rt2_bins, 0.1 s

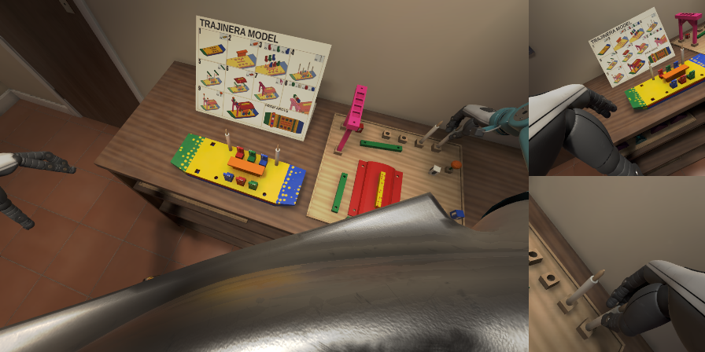R 340 -703 98, 4 -2 -100, 92 -40 4, 10, tips 16 37 125, 21 62 126, 4 61 127. L 375 326 263, -16 -25 -96, -84 54 0, 96, tips 15 12 123, 21 -106 124, 4 -106 125. Base. Head -17 63. Camera 87 -19 680, 43 -13 -89, -30 -96 0

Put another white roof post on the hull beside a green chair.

0 128 128 128 128 128 128 244 128 128 128 128 127 128 128 127 128 128 128 128 128 128 128 0 128 128 128 128 128 128 128 128 128 128 128 128 128 128
